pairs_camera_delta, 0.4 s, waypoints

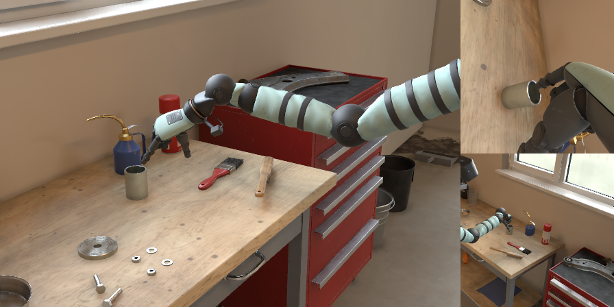R -167 6 1538, -20 68 70, -94 6 -33, 72, tips 15 -12 123, 26 105 125, 5 44 74, -11 40 66, -27 37 59. Base. Camera 677, -1 -93 -37

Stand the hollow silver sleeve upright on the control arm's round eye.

position x=-1 y=+1 z=-1 rotation rx=+0.0 ry=-0.4 rz=-0.2 thumb thumb_x=+0 thumb_y=+0 thumb_z=+0 index index_x=+0 index_y=-1 index_z=+0 middle middle_x=+0 middle_y=+0 middle_z=+1 ring ring_x=+0 ring_y=+0 ring_z=+0 little little_x=+0 little_y=+0 little_z=+0 | base forward=-15 left=+76 turn_left=-4.1
